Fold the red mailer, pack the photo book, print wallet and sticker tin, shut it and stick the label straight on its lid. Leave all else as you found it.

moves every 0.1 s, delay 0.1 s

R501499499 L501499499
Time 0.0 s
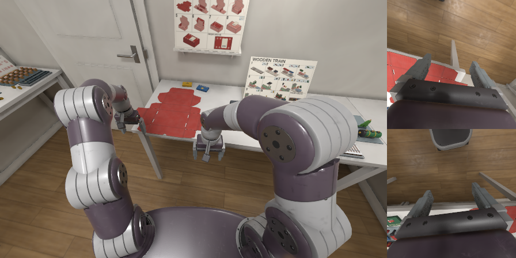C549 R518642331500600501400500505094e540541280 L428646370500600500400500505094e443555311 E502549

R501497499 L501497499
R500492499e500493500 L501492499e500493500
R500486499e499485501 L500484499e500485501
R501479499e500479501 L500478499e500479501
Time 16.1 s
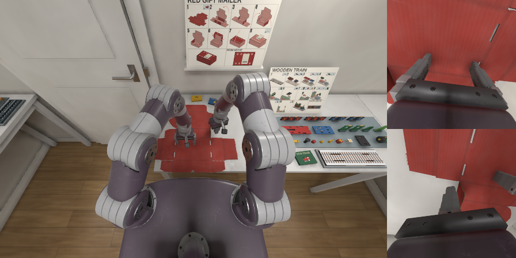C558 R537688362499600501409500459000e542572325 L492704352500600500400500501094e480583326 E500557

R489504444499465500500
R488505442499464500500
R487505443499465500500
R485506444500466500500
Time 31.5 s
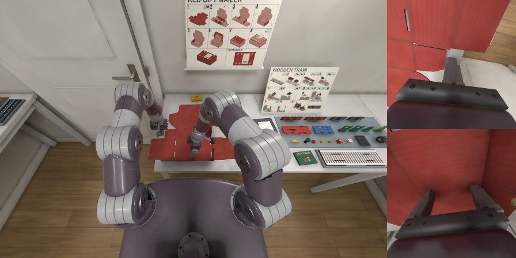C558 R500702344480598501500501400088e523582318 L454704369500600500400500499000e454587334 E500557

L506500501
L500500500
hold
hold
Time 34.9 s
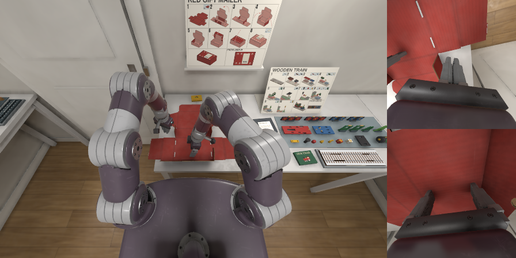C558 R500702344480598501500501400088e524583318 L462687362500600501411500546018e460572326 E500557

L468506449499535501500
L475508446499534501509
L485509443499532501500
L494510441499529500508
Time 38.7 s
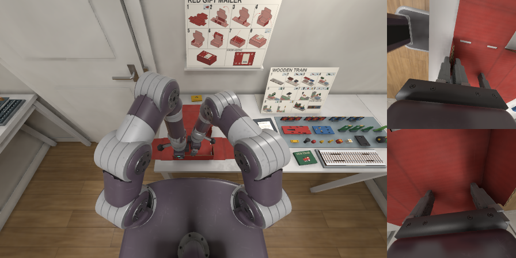C558 R500703344479598501500501400088e523583319 L486692326500600500499500600012e481566316 E500557

L500498501500500500512
L500496500500500500539
L500493500
L499490500499500500518
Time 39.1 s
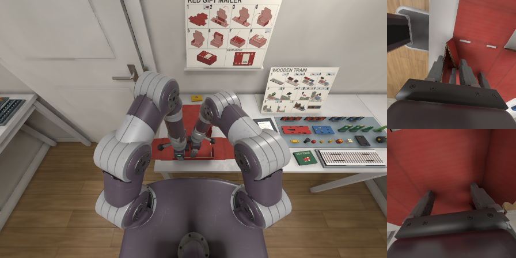C558 R500703344479598501500501400088e523583319 L486691326500600500499500600052e481565316 E500557

L497480502
L494472507500500500506
L490472525500500500500
L486479543499500500507
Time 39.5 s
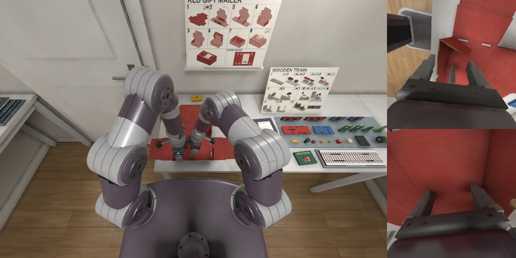C558 R500703344479598501500501400088e523583319 L485683327500600500499500600076e477558311 E500557

L484489556
L483497561500500501507
L483501563
L484504562501499501504
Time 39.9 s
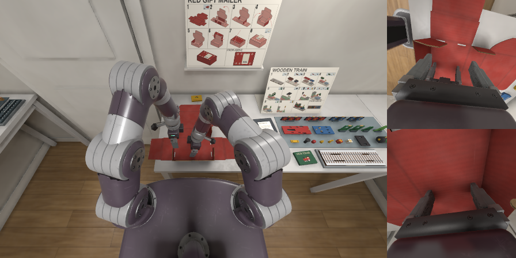C558 R500703344479598501500501400088e523583318 L479677348501600499500501600090e470559316 E500557

L486519551
L490536537501500500500
L495543519
L498539504
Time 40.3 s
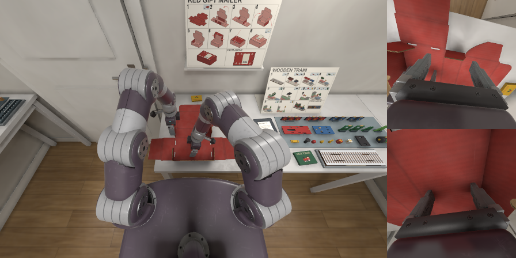C558 R500703344480598501500501400088e523583318 L474685369500600499499501600094e466572328 E500557

L500527493
R500510499 L501513487
L501497486
L501487487500500500500
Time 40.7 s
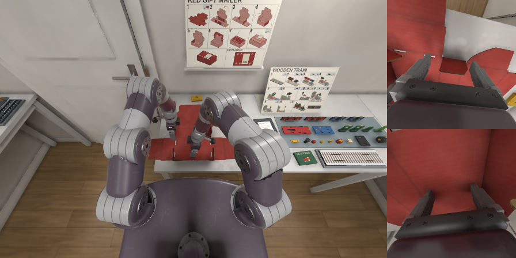C558 R500703344480598501500501400088e523583318 L473696367500600499499501600094e466580332 E500557

L501484485497500500500
L500484482495500500500
L500487480493500500500
L500489478491500500500
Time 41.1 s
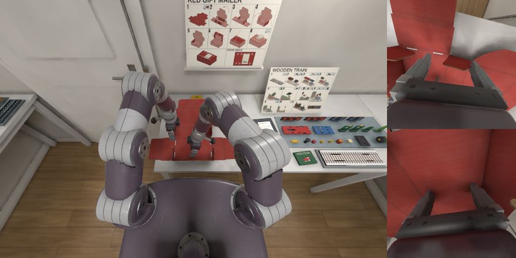C558 R500703344479598501500501400088e523583318 L473689363501600499499501600094e466572328 E500557

L500492477490500500500
L500494476490500500500
L500497475491500500500
L500500475492500500500
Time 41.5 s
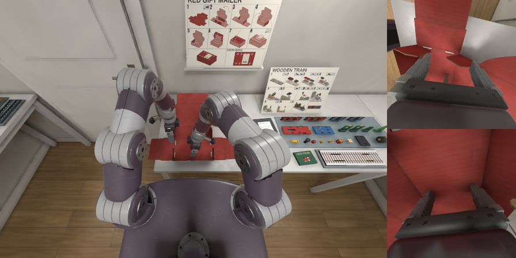C558 R500703344479598501500501400088e523583318 L473684355501599489499511599094e466568325 E500557

L500504474493501500500
R500511499 L500506474494501501500
L500509476495500501500
L500511480
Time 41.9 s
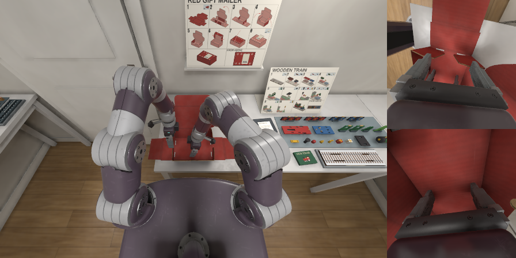C558 R500703344479598501500501400088e523583319 L473683346500599484499516599094e467565323 E500557

L500511487501500500500
L500510494505500500500
L500509500504500500500
L500508504501500500488
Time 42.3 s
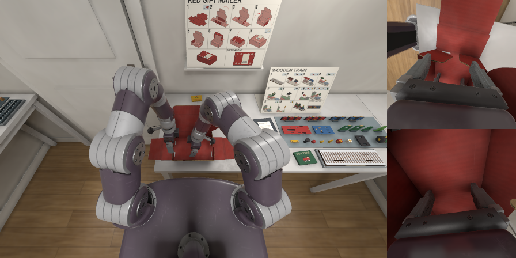C558 R500703344479598501500501400088e523583319 L473686341500599489499511599093e467564322 E500557

L500509507501500500500
L500510508503500500479
L499510508505500500500
L499510506506500501489
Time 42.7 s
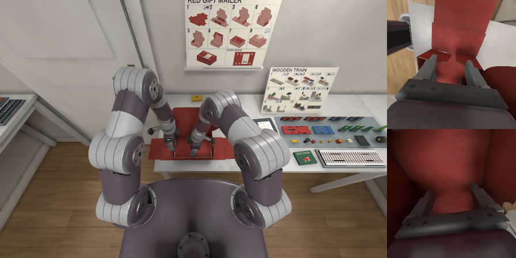C558 R500703344479598501500501400088e523583319 L473687343501600494499506600066e467565322 E500557

L500510505504500501500
L500508502
hold
hold
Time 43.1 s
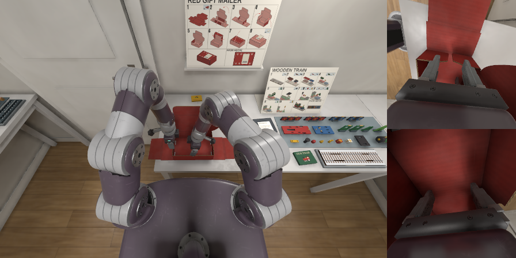C558 R500703344479598501500501400088e523583319 L473687345500600501499499600054e468565321 E500557

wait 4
L500509500
hold
hold
hold
R500503499
R500492499499500499500
R501473498499500495500 L500508500
R501456498500500490495
